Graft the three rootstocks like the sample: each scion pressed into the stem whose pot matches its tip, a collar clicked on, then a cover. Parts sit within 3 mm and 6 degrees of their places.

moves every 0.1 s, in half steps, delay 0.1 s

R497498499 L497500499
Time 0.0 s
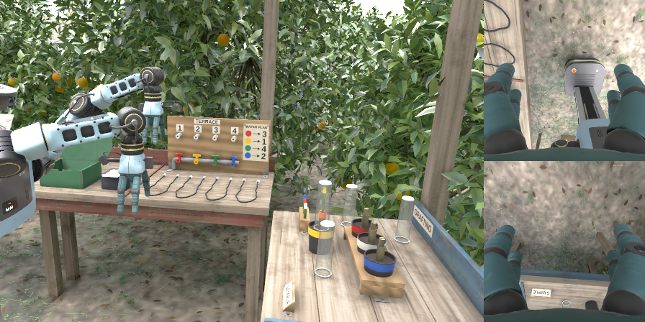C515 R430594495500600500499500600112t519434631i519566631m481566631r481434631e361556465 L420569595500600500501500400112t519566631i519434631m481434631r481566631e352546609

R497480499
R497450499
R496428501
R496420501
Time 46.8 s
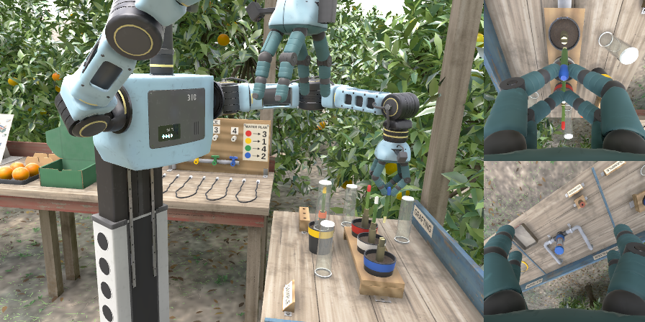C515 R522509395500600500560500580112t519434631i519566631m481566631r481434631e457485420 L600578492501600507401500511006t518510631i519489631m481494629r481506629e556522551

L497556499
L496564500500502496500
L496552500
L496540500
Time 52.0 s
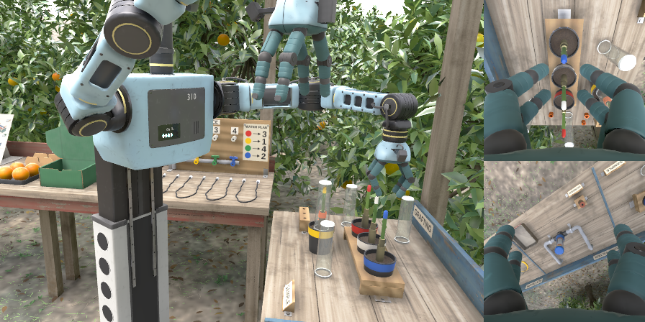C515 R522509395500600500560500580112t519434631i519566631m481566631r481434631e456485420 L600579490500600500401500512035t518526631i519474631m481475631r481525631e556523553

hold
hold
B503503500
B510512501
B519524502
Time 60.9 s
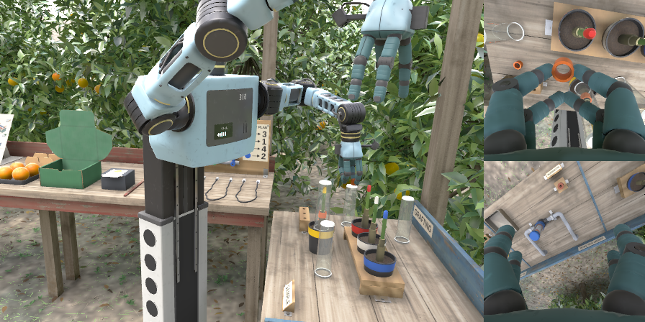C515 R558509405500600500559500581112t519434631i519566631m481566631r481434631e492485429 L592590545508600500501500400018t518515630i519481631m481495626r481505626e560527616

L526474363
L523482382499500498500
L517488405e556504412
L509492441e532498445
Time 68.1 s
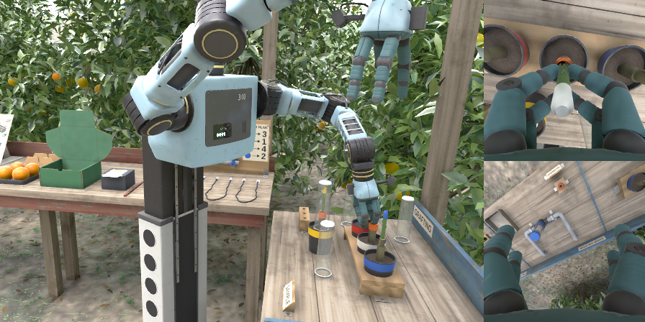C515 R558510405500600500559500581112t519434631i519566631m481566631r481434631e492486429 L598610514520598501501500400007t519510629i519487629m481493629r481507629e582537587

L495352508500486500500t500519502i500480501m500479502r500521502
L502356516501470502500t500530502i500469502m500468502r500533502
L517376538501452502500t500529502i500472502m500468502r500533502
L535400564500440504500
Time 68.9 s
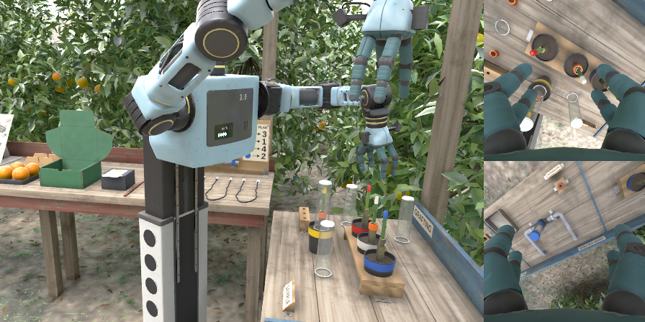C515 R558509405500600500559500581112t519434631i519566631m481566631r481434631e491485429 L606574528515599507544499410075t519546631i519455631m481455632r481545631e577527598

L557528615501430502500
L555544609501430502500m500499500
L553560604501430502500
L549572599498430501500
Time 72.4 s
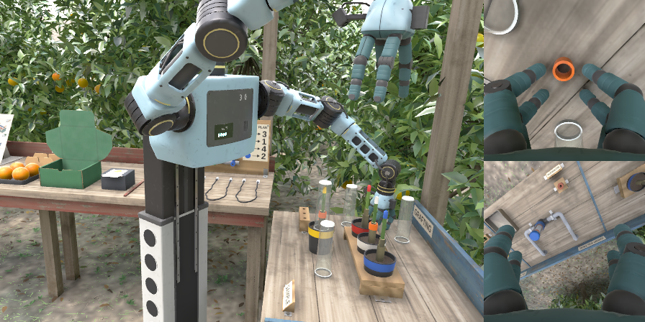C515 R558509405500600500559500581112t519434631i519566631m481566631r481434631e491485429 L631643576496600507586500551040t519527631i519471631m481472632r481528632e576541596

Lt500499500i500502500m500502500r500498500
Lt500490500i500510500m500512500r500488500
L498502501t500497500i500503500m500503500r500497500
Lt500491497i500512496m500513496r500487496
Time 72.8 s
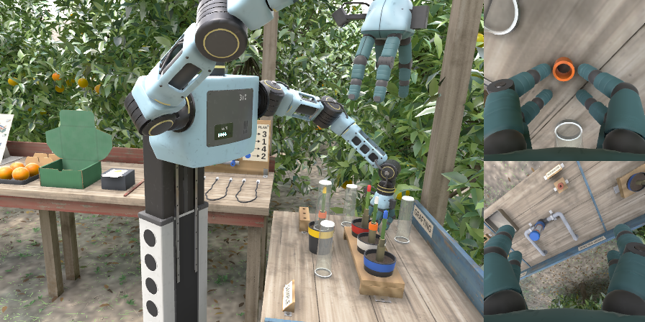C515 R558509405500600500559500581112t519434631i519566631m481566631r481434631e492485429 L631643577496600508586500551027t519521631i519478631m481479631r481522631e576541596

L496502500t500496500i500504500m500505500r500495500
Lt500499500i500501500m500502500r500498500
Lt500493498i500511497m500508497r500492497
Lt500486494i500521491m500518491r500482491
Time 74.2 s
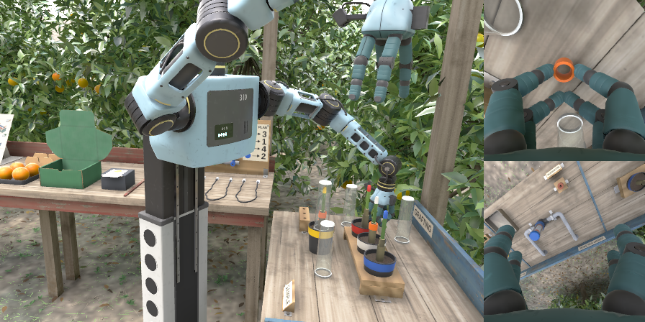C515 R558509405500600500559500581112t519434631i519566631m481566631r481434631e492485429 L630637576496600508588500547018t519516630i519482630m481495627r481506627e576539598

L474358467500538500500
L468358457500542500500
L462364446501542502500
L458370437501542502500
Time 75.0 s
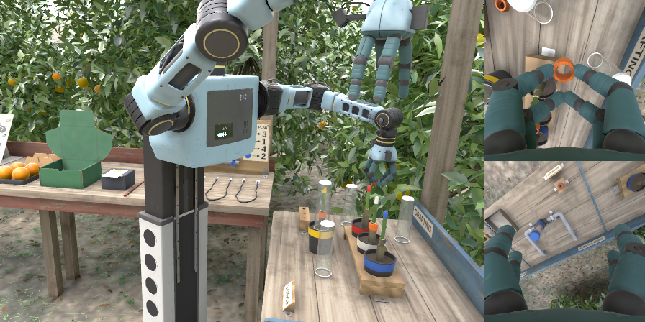C515 R558509405500600500559500581112t519434631i519566631m481566631r481434631e492485429 L619593558501600509600499503018t519516630i519482630m481495627r481506627e567529610

L432420402499542503500
L431446400501540502500
L445490418501534502500
L461526444501528502500
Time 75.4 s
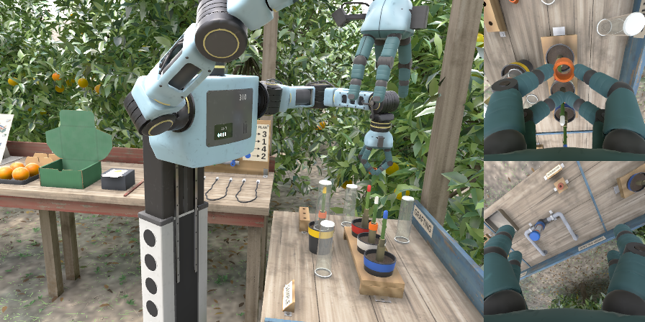C515 R558509405500600500559500581112t519434631i519566631m481566631r481434631e492485429 L608580542503600509598499479018t519516630i519482630m481495627r481506627e570528606

L478534472499518503500
hold
hold
hold
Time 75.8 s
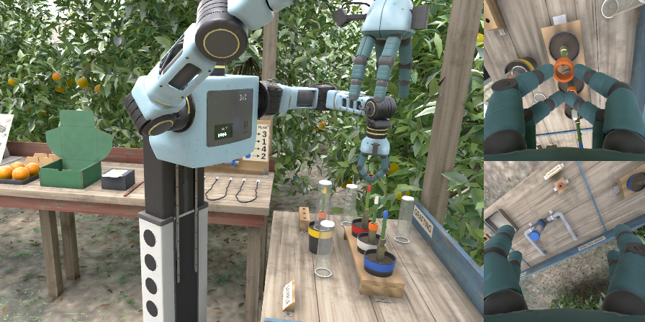C515 R558509405500600500559500581112t519434631i519566631m481566631r481434631e492485429 L605585537502600509595500469018t519516630i519482630m481495627r481506627e573529603

hold
hold
L497510499e504494499
L498526501
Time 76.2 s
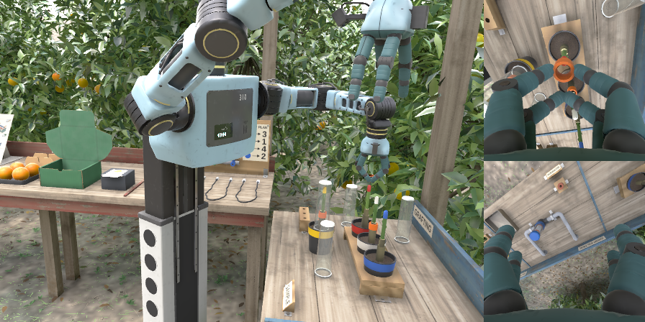C515 R558509405500600500559500581112t519434631i519566631m481566631r481434631e492485429 L605585537502600508595500469018t519516630i519482630m481495627r481506627e573529603

L498552501
L498574501
L497588499
L497590499
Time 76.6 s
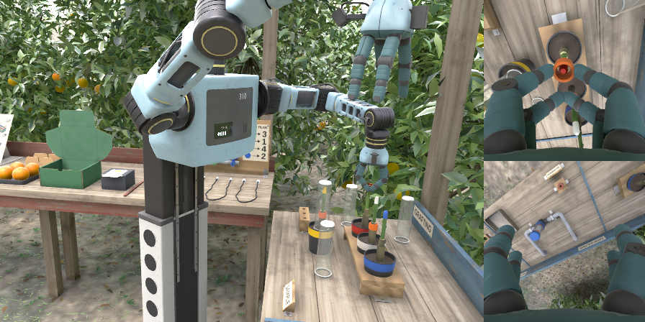C515 R558509405500600500559500581112t519434631i519566631m481566631r481434631e491484429 L605594537502600508595501469018t519516630i519482630m481495627r481506627e573529602

L496572500
L496550501
L496526501
hold
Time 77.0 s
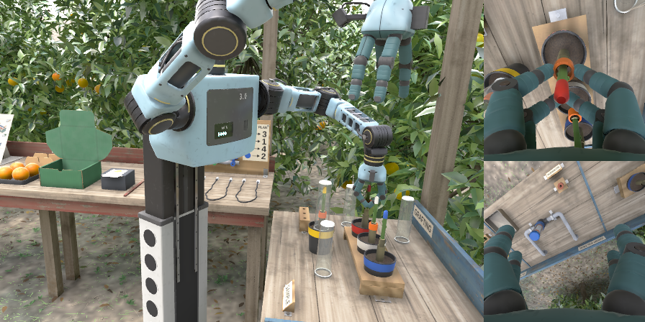C515 R558509405500600500559500581112t519434631i519566631m481566631r481434631e491484429 L605606537502600509595501469018t519516630i519482630m481495627r481506627e575532601

L496502500
Lt500484494i500527488
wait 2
L498502501
L498508501
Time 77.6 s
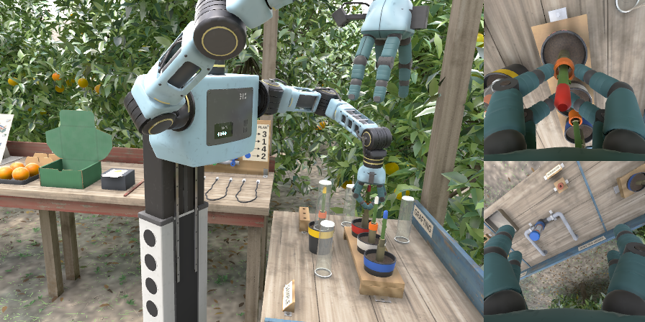C515 R558509405500600500559500581112t519434631i519566631m481566631r481434631e491484429 L605607537502600508595500469018t519517630i519483630m481495627r481506627e575533601

L497516499503500497500
L497524499507500497500
L497528497513500495500
L497530497517500494500
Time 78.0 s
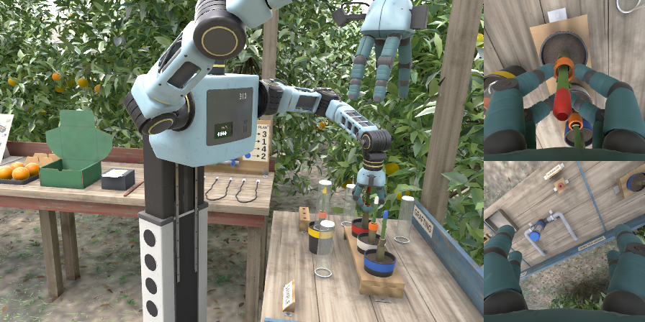C515 R558509405500600500559500581112t519434631i519566631m481566631r481434631e491484429 L605610537503599510595500469018t519517630i519483630m481495627r481506627e575533600

R496500500 L497524499515500494500
L497514499
L497506499
hold
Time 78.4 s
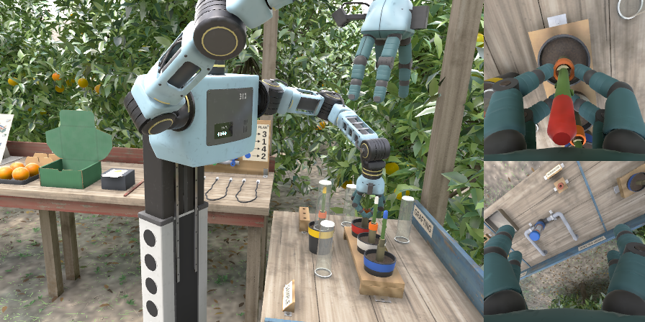C515 R558509405500600500559500581112t519434631i519566631m481566631r481434631e491484429 L605614537506598518595500469018t519517630i519482630m481495627r481506627e578536596

hold
hold
L498500501t500488496i500521491m500510495r500490495
L498496501t500496499i500507498m500503499r500497499
L498482501t500501500i500499500m500499500r500501500
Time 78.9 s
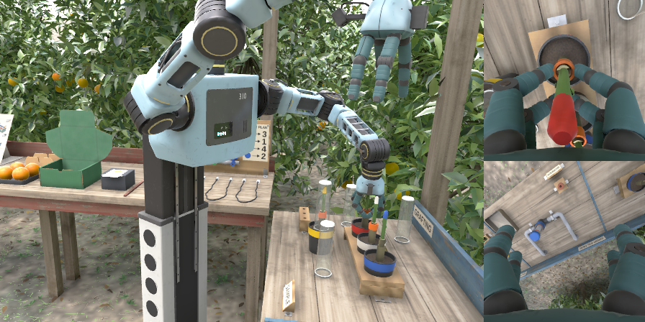C515 R558509405500600500559500581112t519434631i519566631m481566631r481434631e491484429 L605614537506598519595500469018t519517630i519482630m481495627r481506627e578536595

L496470501t500503500i500497500m500497500r500503500
L496472501t500504500i500497500m500496500r500504500
L496482500
Lt500501500m500495501r500505501
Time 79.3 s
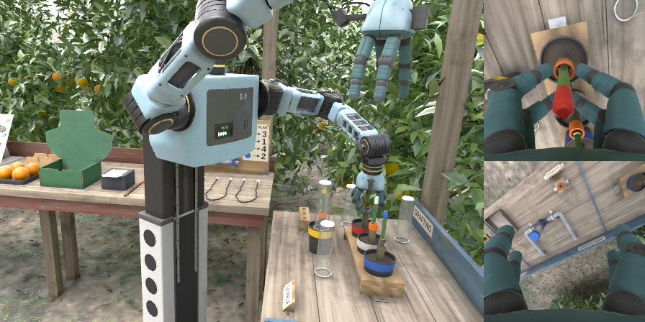C515 R558509405500600500559500581112t519434631i519566631m481566631r481434631e491484429 L605611537506598518595500469025t519520631i519479631m481491627r481509627e577535597

Lm500492502r500508502
Lm500491503r500509503
Lt500501500m500491503r500508503
Lt500496500i500504500m500500502r500500502
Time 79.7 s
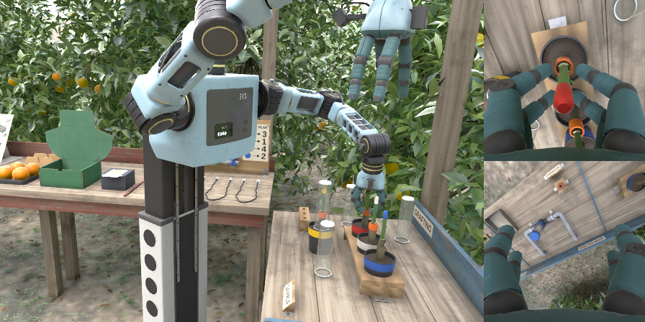C515 R558509405500600500559500581112t519434631i519566631m481566631r481434631e491484429 L605610537506598518595500469026t519521631i519478631m481484629r481517629e577535597

L496500501m500502501
L496502501
L498504501t500496500i500504500m500504500r500497500
L497506499t500496500i500504500
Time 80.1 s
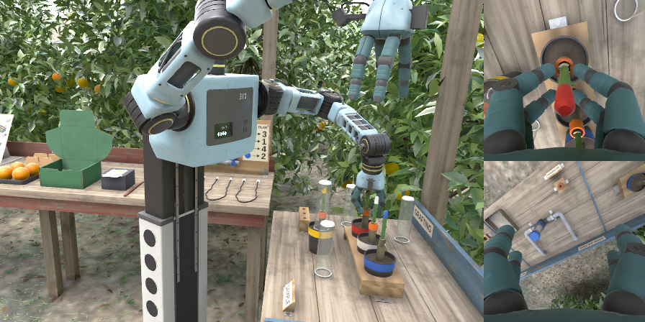C515 R558509405500600500559500581112t519434631i519566631m481566631r481434631e491484429 L605611537506598518595500469020t519517631i519482631m481484631r481516631e577535597

L497508499t500501500i500501500m500501500r500499500
L497514499t500497499i500506498m500505498r500494498
L497524499t500493498i500512496m500512496r500488496
L497526499t500494498i500510496m500510496r500490496
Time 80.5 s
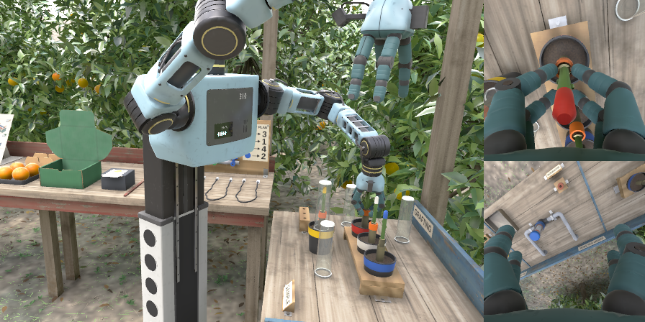C515 R558509405500600500559500581112t519434631i519566631m481566631r481434631e491484429 L605612537506598518595500469015t519515630i519485630m481486630r481514630e577535596

L498524501t500496499i500506498m500505498r500495498
Lt500496499i500506499m500502499r500497499
Lt499495499i500507499m500503499r500496499
Lt499494499i500508498m500505498r500495498
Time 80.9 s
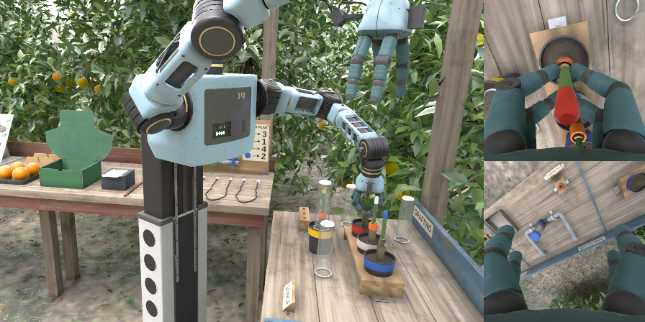C515 R557509405500600500559500581112t519434631i519566631m481566631r481434631e491484429 L605613537507598520595499469009t519513629i519488628m481493628r481507628e578536595

L499522503i500509498m500506498r500494498
L499516503
L499484503t500503501i500500501m500496501r500505501
L499444503t500520503i500480504m500476504r500525504
L500394500t500532502i500467503m500462503r500538503
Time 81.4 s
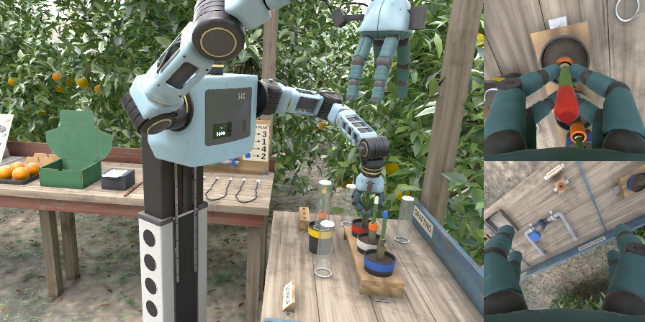C515 R557509405500600500559500581112t519434631i519566631m481566631r481434631e491485429 L605612537506598519595500469009t519513629i519488629m481492629r481508629e578536595

L496356501498498501500t500530501i500467502m500464502r500535502
L491340505498484501500i500478499r500523499e493460516
Re508508503 L490338513498468501500
L486346529498452501500i500496499m500496499
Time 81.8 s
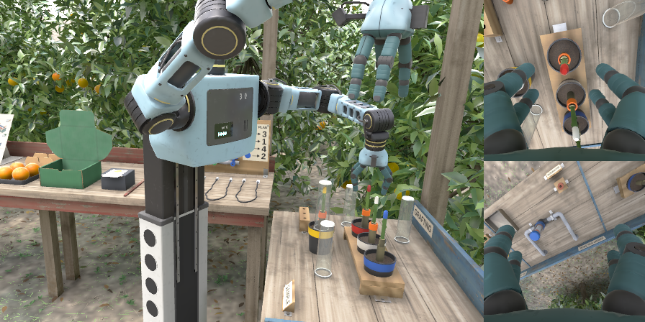C515 R557509405500600500559500581112t519434631i519566631m481566631r481434631e491484429 L605589538505598518596500473073t519545631i519456632m481456632r481543632e576530599

L480358553498442501500
L466384584496436501500
L453416611496434501500
L445466629498432501500
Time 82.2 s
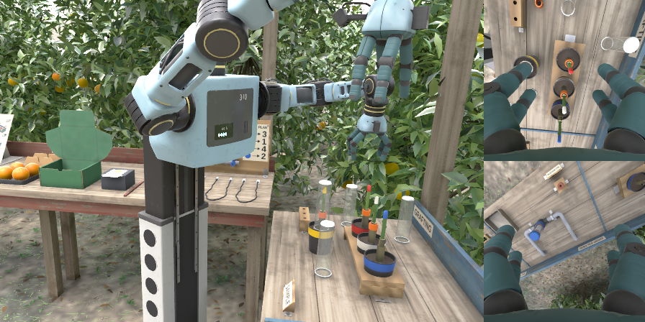C515 R558509405500600500559500581112t519434631i519566631m481566631r481434631e492485429 L601566547500599516600499506077t519547631i519454631m481454631r481546631e571526605

Re506504500 L442512634498432501500e383510586
L447562623498432501500e375514576
L454594608498434501500e380514561
L461620588498434501500e394504543
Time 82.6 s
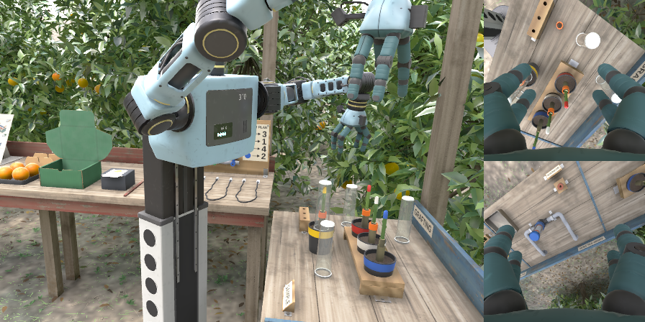C515 R557509405500600500559500581112t519434631i519566631m481566631r481434631e492485429 L592569569494599512589500545077t519547631i519454631m481454631r481546631e552527620

Re501498502 L466632573497434499500e416502526
L473640558499434496500e441496519
L478644547499434496500e466496511
L482648537499434496500e491500504
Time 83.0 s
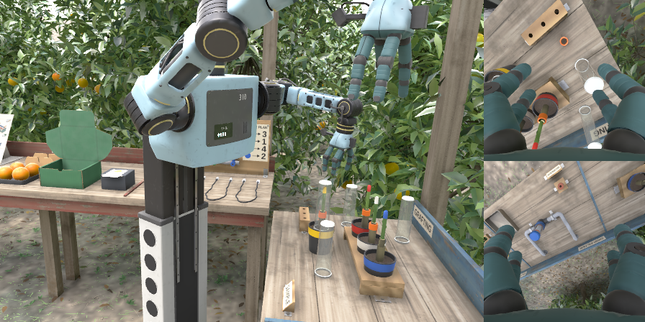C515 R558509405500600500559500581112t519434631i519566631m481566631r481434631e492485429 L587593581490599508566500576077t519547631i519454631m481454631r481546631e536527626

Re506506504 L486650529499434496500e510508498
Re506502504 L488648520498436494500e529512493
L492640512500440494500e541512489
L494618507500450496500e544512487
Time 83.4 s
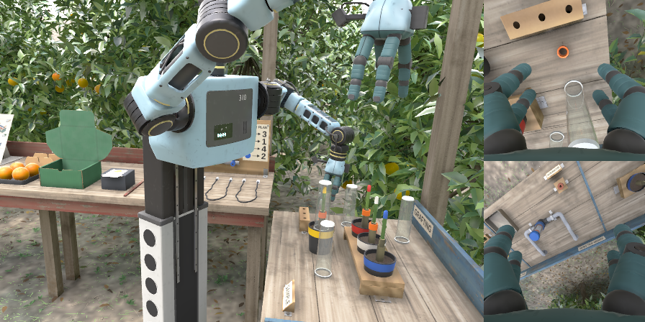C515 R558509405500600500559500581112t519434631i519566631m481566631r481434631e492486430 L586615586489599504536500593077t519547631i519454631m481454631r481546631e536528626

L495590504500460496500e547510484
L498554501499476496500e532500490
L498524501499488498500
hold
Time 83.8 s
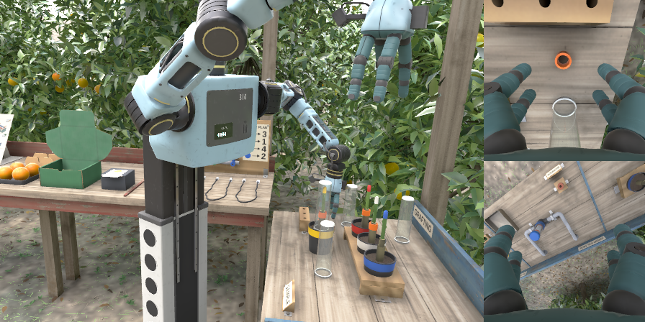C515 R558509405500600500559500581112t519434631i519566631m481566631r481434631e492485429 L585633587491600501511500599077t519547631i519454631m481454631r481546631e544530624

hold
hold
L496518500t500489500i500512500m500512500r500488500
L496536500e535496486
L496548500t500489500i500512500m500512500r500488500e550496479
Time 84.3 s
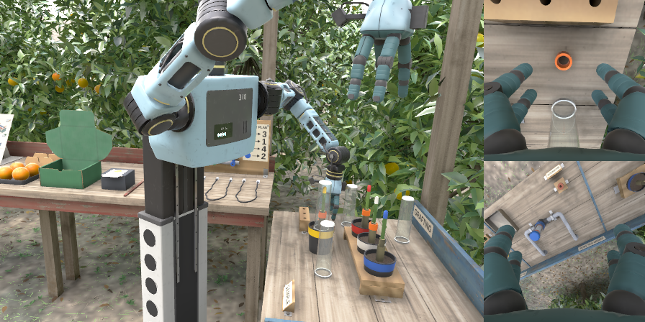C515 R558509405500600500559500581112t519434631i519566631m481566631r481434631e492485430 L585635587491600501510500600068t519542631i519458631m481458631r481542631e545529623

L497544499t500488500i500512500m500512500r500488500e549496477
L497534499t500488500i500512500m500512500r500488500e538500481
L497520499t500488500i500512500m500512500r500488500e525498488
Lt500487500i500512500m500512500r500488500e512500493
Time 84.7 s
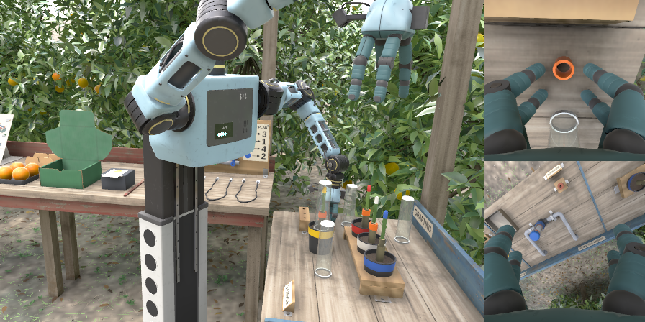C515 R558509405500600500559500581112t519434631i519566631m481566631r481434631e492485429 L585643587491600501510500600040t519527632i519472631m481472631r481528631e553529620

L497502499t500491500i500509500r500491500
Lt500494498i500509498m500509498r500492498
Lt500488495i500518493m500518493r500482493
Lt500482492i500527488m500526488r500475488
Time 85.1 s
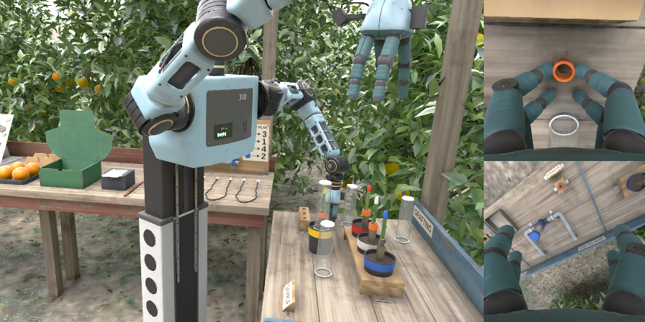C515 R558509405500600500559500581112t519434631i519566631m481566631r481434631e492485429 L585644587491600501510500600022t519518631i519480631m481481631r481518631e554529619

Li500527487m500523488r500477489
Lt500483493m500515493r500486493
Li500527487
hold
Lm500513493
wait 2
L497466499
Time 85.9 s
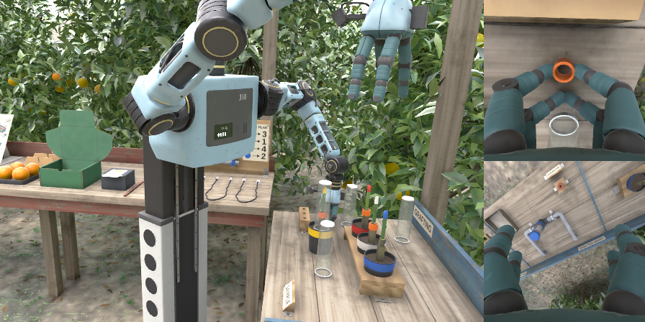C515 R558509405500600500559500581112t519434631i519566631m481566631r481434631e492485429 L585644587491600501510500600018t519516630i519482631m481495627r481506626e555529619

L499430492
L501394476
L505376457
L510372436e465492516
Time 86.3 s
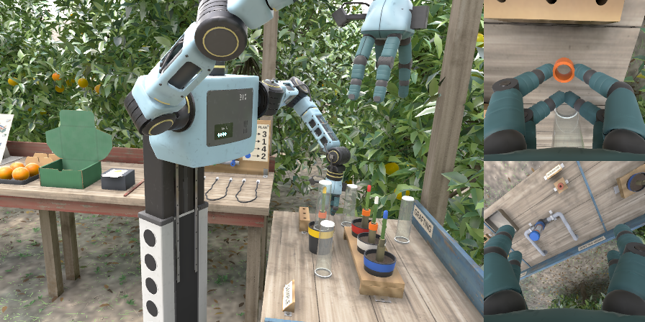C515 R558509405500600500559500581112t519434631i519566631m481566631r481434631e492485429 L585635585491600501510500600018t519516630i519482631m481495627r481506626e549526622

L515376421
L518384409
L517390401
L519396394
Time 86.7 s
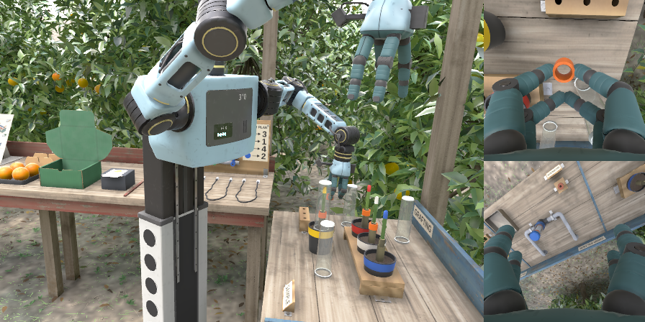C515 R558509405500600500559500581112t519434631i519566631m481566631r481434631e492485429 L588613573492600501510500600018t519516630i519482631m481495627r481506626e545525623

L519402388
L519406383
L520412379
L523416375
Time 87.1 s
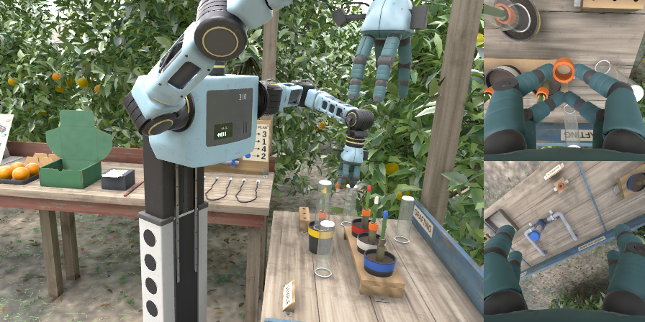C515 R558509405500600500559500581112t519434631i519566631m481566631r481434631e492485429 L591597555491600501510500600018t519516630i519482631m481495627r481506626e556527618

L524422373
L524426368
Re503502501 L523432367e586488390
L522440363e578482380
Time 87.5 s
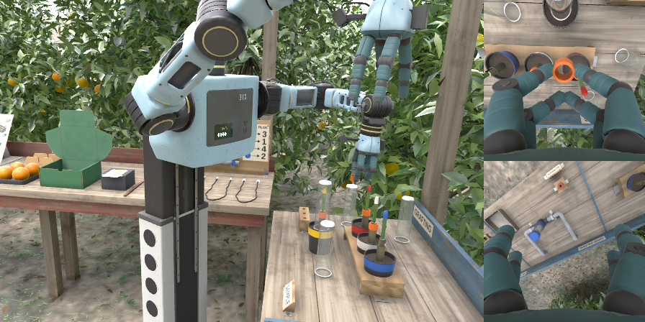C515 R558509405500600500559500581112t519434631i519566631m481566631r481434631e491485429 L596583534491600501510500600018t519516630i519482631m481495627r481506626e572528604

L522448363499500498500
L523462360
L522480358
L523510365
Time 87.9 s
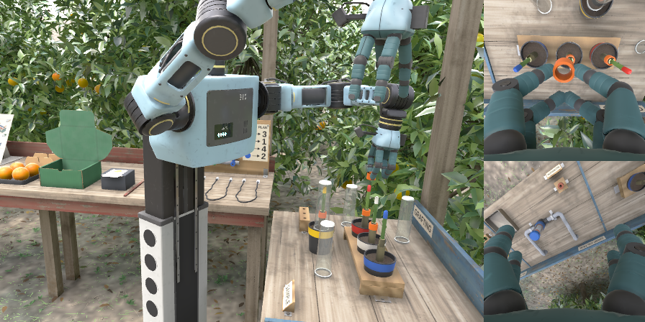C515 R558509405500600500559500581112t519434631i519566631m481566631r481434631e491484429 L600574510491600502510499600018t519516630i519482631m481495627r481506626e585525583

L520538381
L515560417
L508568454
L502550482
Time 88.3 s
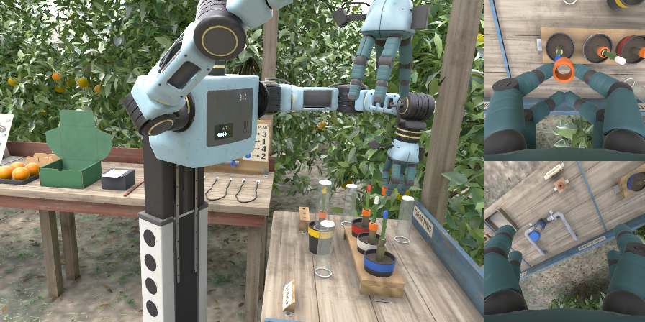C515 R558509404500600500559500581112t519434631i519566631m481566631r481434631e491484429 L604580488490600502510499600018t519516630i519482631m481495627r481506626e589526562

L499528496
hold
L498502501
hold
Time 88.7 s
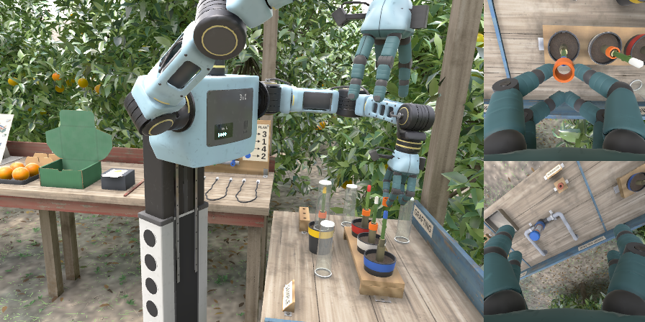C515 R558509405500600500559500581112t519434631i519566631m481566631r481434631e491484429 L605585487491600501510500600018t519516630i519482631m481495627r481506626e589529560

hold
hold
hold
L497500503
hold
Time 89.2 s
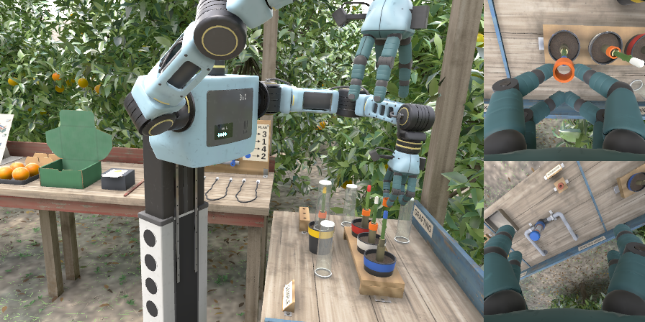C515 R558509405500600500559500581112t519434631i519566631m481566631r481434631e491484429 L605585487491600501510500600018t519516630i519482631m481495627r481506626e589529560

hold
hold
L498510501
L498526501
L498554501
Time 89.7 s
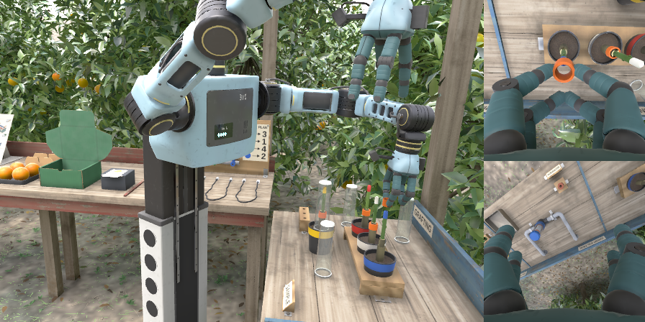C515 R558509405500600500559500581112t519434631i519566631m481566631r481434631e491484429 L605585487491600501510500600018t519516630i519482631m481495627r481506626e589529560

L498576501
L496590501
L496588501
L498572501
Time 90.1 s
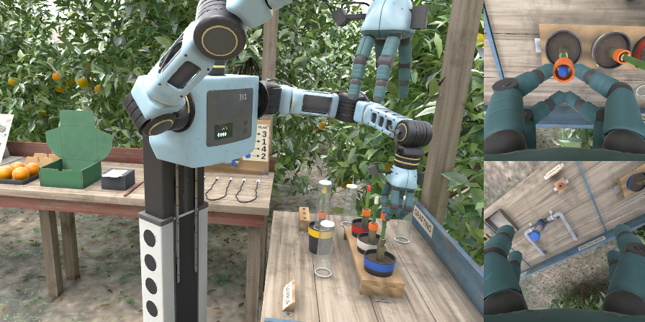C515 R558509405500600500559500581112t519434631i519566631m481566631r481434631e491484429 L605597487491600501510500600018t519516630i519482631m481495627r481506626e588533560

L496552501
L496528501
Lt500484494i500528486
hold
